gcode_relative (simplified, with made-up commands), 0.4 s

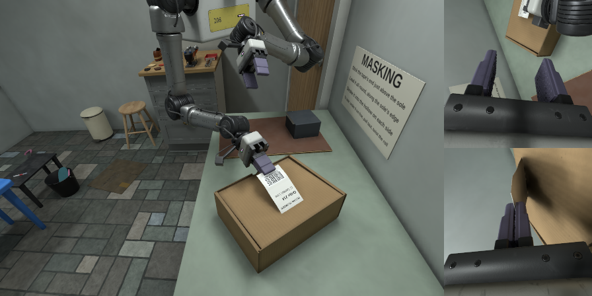R 541 -297 157, 93 -17 -34, -33 6 -94, 0. L 383 -168 341, 70 -41 -59, -65 -1 -76, 54. Base. Camera 814 -638 564, -65 47 -60, 64 76 -9

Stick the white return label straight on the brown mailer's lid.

T1 G91 G1 X-7.4 Y1.1 Z-28.5 A0.0 B0.0 C0.0 S0.0
